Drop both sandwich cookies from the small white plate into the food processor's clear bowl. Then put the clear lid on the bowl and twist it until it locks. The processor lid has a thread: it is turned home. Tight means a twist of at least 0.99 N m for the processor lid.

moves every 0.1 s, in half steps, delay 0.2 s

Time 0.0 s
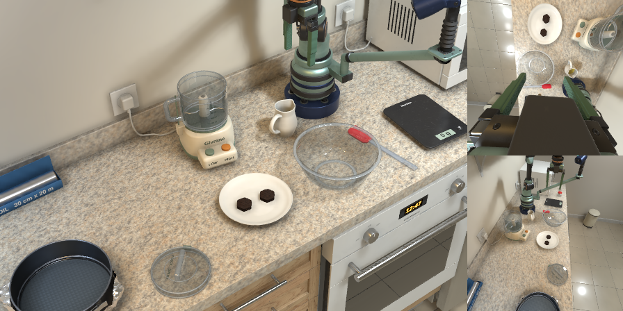C543 R534730586500600499446501584080

hold
R494512493
R485530484500502500497
R476558474500500500500
R468586467500494500493
R464606465500486500500
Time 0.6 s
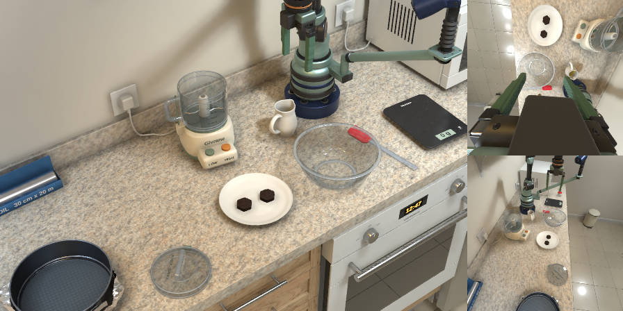C543 R531737583500600499447501585077

R464614465500480500494
R465616468500476500500
R469616469500472500494
R470618472500470500500
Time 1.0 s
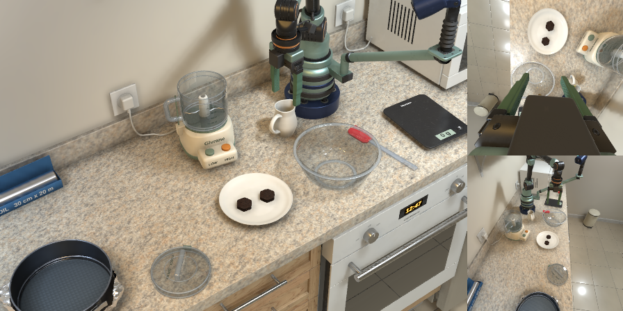C543 R524761575500600500436500577067

R469618474498472499496
R471620474498474499500
R474620478498474499497
R477620481500478500500
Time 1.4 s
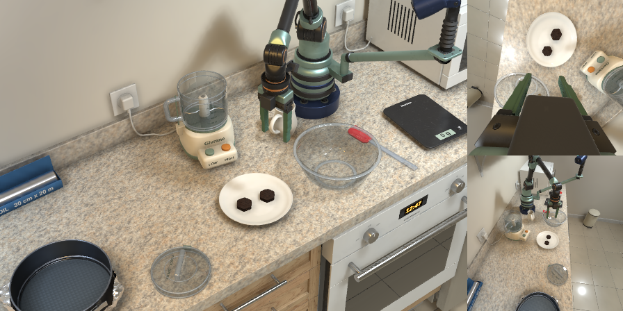C543 R517786570500600500421500562057

R480616484500484500500
R485600488
R492576493497498501500
R497544497
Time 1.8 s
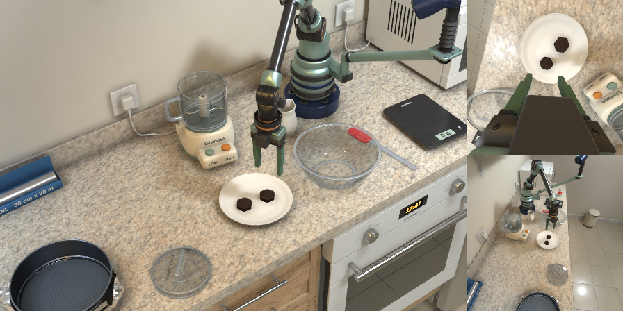C543 R513810566500600501415500552054

R498518499
hold
hold
hold
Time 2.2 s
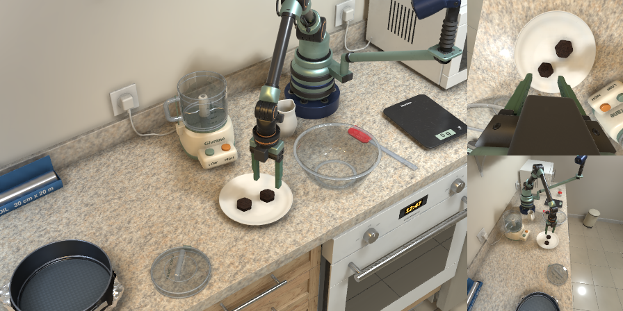C543 R513816566500600500415500552054

R502502501
R499518504
R498538506
R499548504
R499548502500500500497
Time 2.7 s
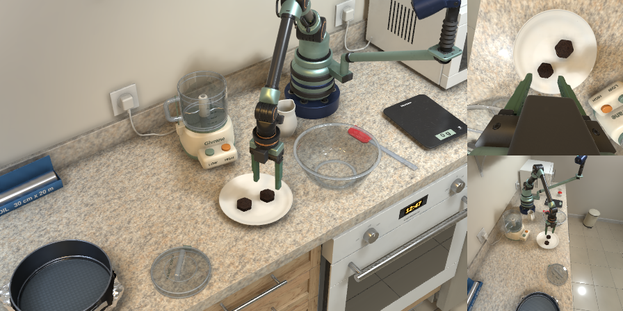C543 R512820567500600500415500552054

R500542500500500500496
R500532500
R500518500
hold
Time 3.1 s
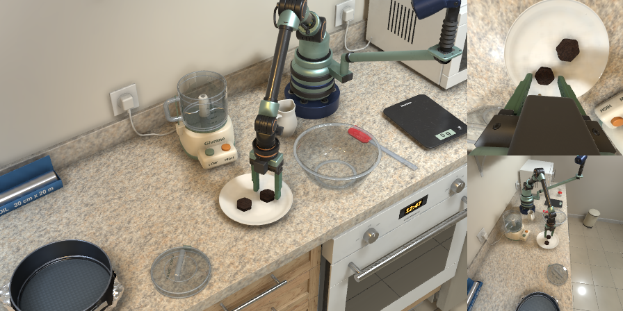C543 R512829567500600500415500552054

R500500500500500500497
hold
R500498500500500500497
hold
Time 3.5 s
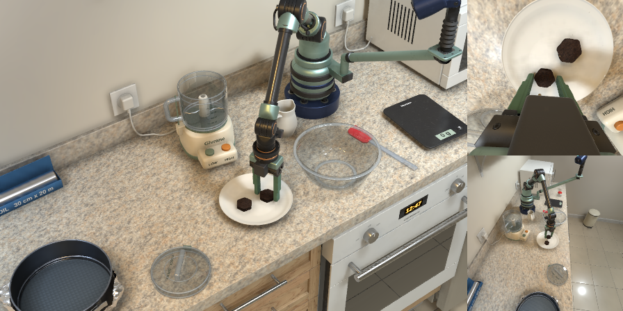C543 R512830567500600500415500552047

R500500500500500500497
hold
hold
R499476502
R497448503500502500500
